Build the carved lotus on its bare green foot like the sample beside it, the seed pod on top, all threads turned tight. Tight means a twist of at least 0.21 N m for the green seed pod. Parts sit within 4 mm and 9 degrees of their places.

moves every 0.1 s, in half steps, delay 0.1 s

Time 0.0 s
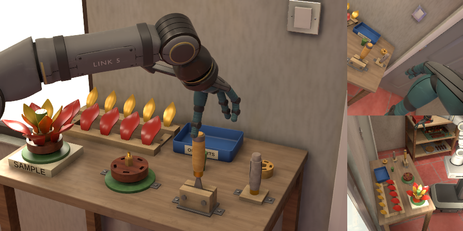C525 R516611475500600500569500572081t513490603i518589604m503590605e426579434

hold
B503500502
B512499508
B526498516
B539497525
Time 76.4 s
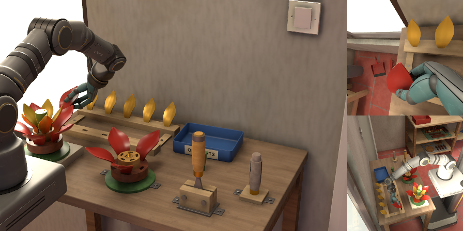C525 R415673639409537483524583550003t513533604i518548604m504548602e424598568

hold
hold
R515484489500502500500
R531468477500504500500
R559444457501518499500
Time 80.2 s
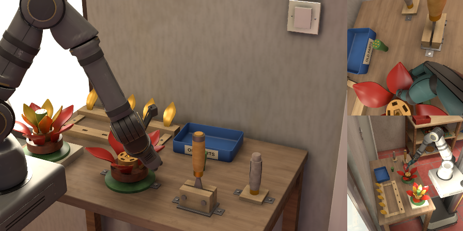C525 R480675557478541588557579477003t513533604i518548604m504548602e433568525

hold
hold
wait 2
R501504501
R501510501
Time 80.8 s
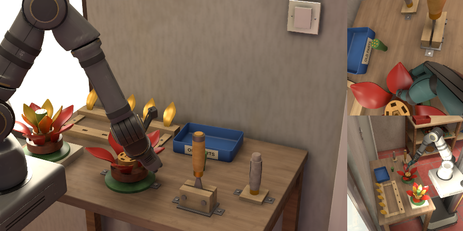C525 R480676557478541588557579477003t513533604i518548604m504548602e434569525

R500514500
R500514500
R500512500
hold
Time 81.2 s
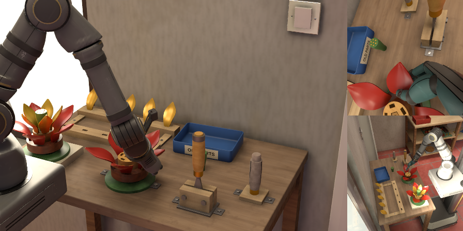C525 R480677557478541588557579477003t513533604i518548604m504548602e435570526

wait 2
Rt500507498i500496499
Rt500503499i500498499m500499499
R500500500t500499500i500501500m500501500
Rt500499500
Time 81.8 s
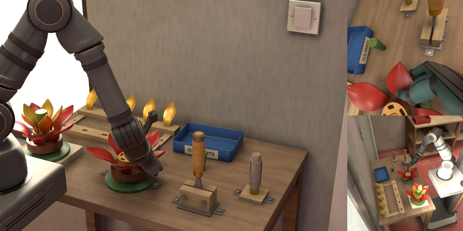C525 R480678557478541588557579477004t513531604i518549604m504548602e436570526

Rt500499500i500502500m500502500
Rt500498500i500503500m500503500
Rm500502500
Rt500497500m500501501
Rt500496500m500501501
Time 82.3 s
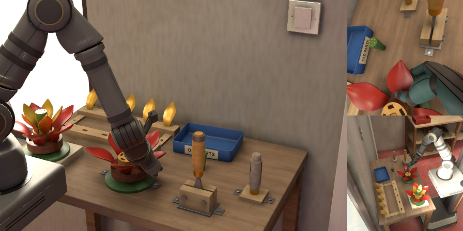C525 R480678557478541588557579477009t513530604i518552604m504550602e436570526

Rt500496500i500501501m500502502
Ri500502501m500503502
R501500499t500498501
R503498497m500502501
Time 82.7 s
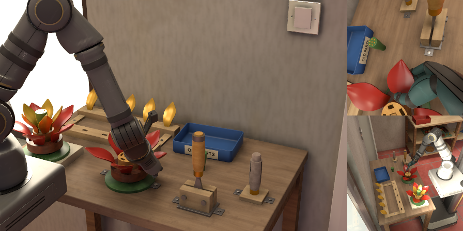C525 R480678557478541588557579477015t513525604i518554605m504553604e436570526

R508494488
R514488477
R520482463
R528478453
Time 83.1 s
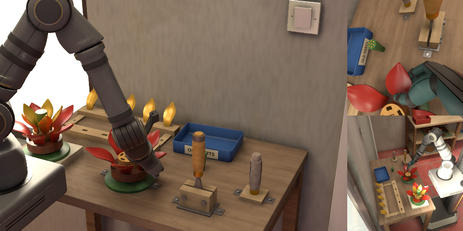C525 R481677555478541588557579477017t513524605i518554605m504554605e436570525

R529472449
R529468449
R522458458
R515446472m500501500
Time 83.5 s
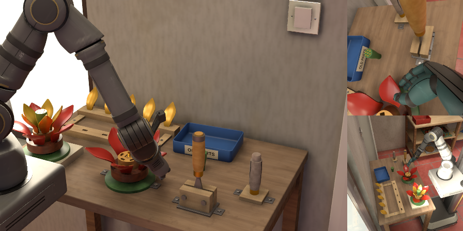C525 R485673547478541588557579477017t513524605i518554605m504554605e436570523

R504436496493490498500
R493428520482476495500
R487434548469458490500
R483442570458444484500
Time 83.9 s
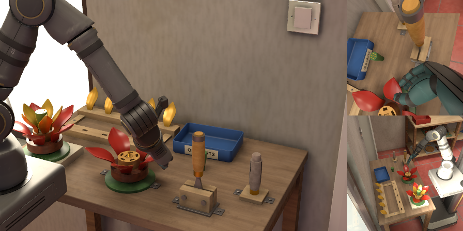C525 R486664546473546585560577477017t513524605i518554605m504555605e430566521

R486454591454432477500
R488464606452428471500
R492472616455424465500
R494478624456424461500
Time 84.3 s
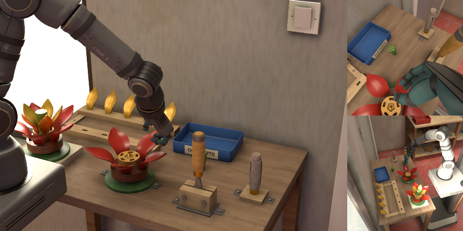C525 R483657559455568558575564483017t513524605i518554605m504555605e422563524

R497482630461424457500
R500486636465426453500
R502490639470426449500
R504494643475426447500
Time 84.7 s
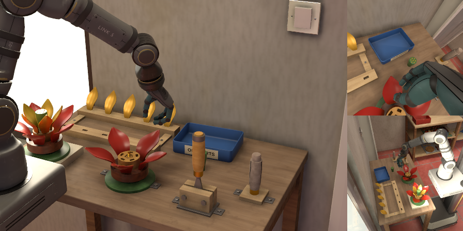C525 R483655577456587523590544506017t513524605i518554605m504555605e419563532

R506500643481424444500
R509502646488424443500
R512508646493424442500
R518512647498426442500
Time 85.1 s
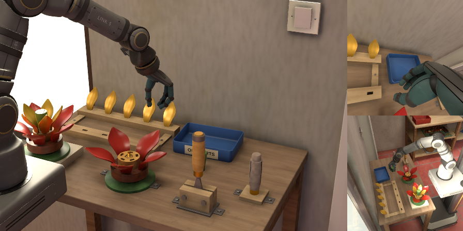C525 R484655599479598500590519539017t513524605i518554605m504555605e418567541

R522518648505426441500
R528524646510426442500
R531532640515426445500
R535542630519430450500
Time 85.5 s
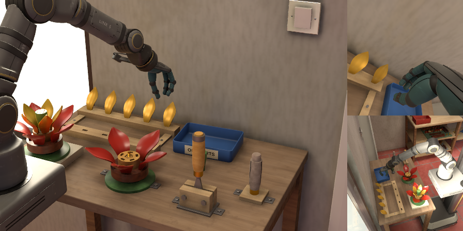C525 R489658622511599499569493572017t513524605i518554605m504555605e420574551

R535552606519446461500
R532560576515466475500
R523562546
R516562523
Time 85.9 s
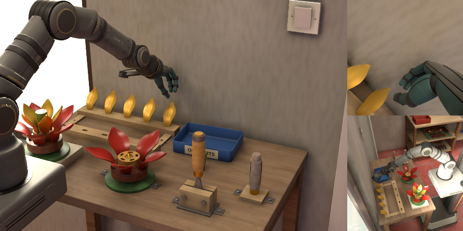C525 R494666639529595512543475587017t513524605i518554605m504555605e430584556

R508558509497500503500
R503554500488500505500
R500540494481500509500
R499528493475500512500
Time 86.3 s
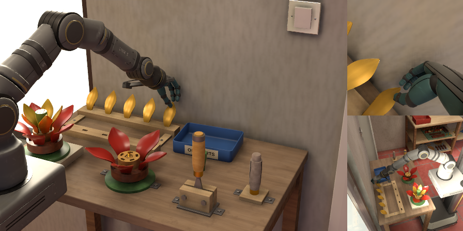C525 R495675641528595511542478588017t513524605i518554605m504555605e433591559

R499514493472500514500
R497506494472500514500
R499500496472500514500
R499498496474500513500
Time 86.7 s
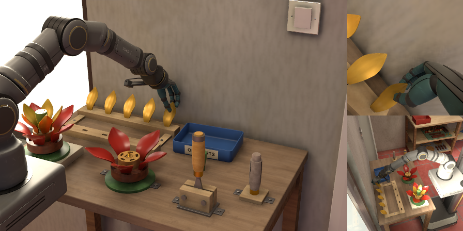C525 R494678639521598497543493590017t513524605i518554605m504555605e435595560

R500496497480500510500
hold
hold
hold
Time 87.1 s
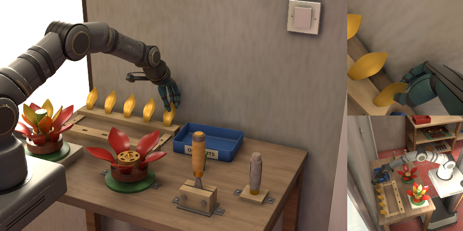C525 R494677638516598487543505590017t513524605i518554605m504555605e436598561

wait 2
Rt500506499i500498500m499497500
Rt501509498i500495499m500495498
Rt501509498m500495498
Rt501508498i500495498m500495498
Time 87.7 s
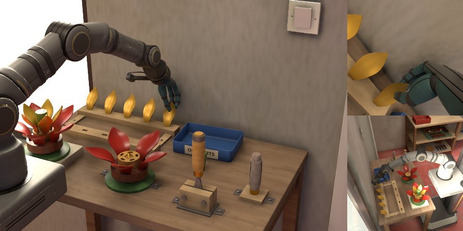C525 R494677638516598487543505590012t513528604i518552605m503553605e436599561

Rt501507498i500495498m500495497
Rt501507498i500495498m500495497
Rt500507498i500495498m500495498
Rt500508497i500495498m500495497
